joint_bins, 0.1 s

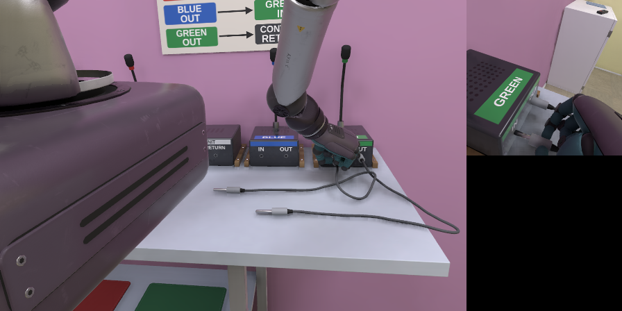R joints 32 80 35 75 60 -48 -22, 697 -183 21, 43 8 -90, 19 -98 0, 2, tips 19 34 106, 19 57 108, 7 46 63, -10 43 55, -22 42 51. Torso joints 761. Base. Camera -139 -214 328, 90 30 -32, 30 -95 -5

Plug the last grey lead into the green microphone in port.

128 128 128 128 128 128 128 0 128 128 128 128 128 128 128 128 128 128 128 128 128 128 128 128 128 128 128
